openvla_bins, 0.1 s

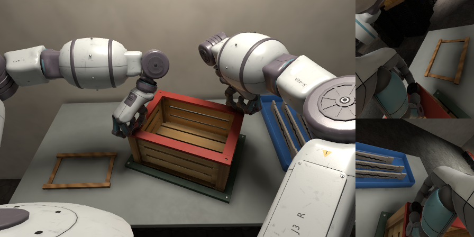R 231 -26 831, 3 71 71, 79 41 -45, 11, tips 24 35 133, 26 78 135, 9 56 79. L -154 47 780, 4 71 70, 68 -53 50, 11, tips 25 -35 133, 26 -78 135, 9 -56 78. Base. Camera 764, -3 -71 -71

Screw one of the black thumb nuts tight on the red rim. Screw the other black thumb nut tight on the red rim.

128 128 128 128 121 120 26 128 128 128 128 128 128 128 128 128 128 127 127 128 121 121 26 128 128 128 128 128 128 128 128 128 128 128 128
